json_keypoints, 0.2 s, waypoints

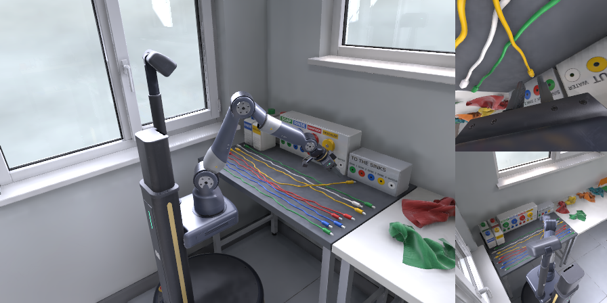R 569 -327 67, 58 -34 -74, 52 86 1, 28. Base. Camera -569 -1115 812, 51 75 -42, 81 -58 -6
{"arm": {"points": [500.0, -286.0, 156.0, 556.7, -347.4, 66.6, 581.6, -306.3, 67.0]}, "base": [0.0, 0.0, 0.000]}

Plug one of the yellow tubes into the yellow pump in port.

{"arm": {"points": [506.8, -290.5, 150.4, 563.5, -351.8, 61.0, 588.3, -310.7, 61.5]}}
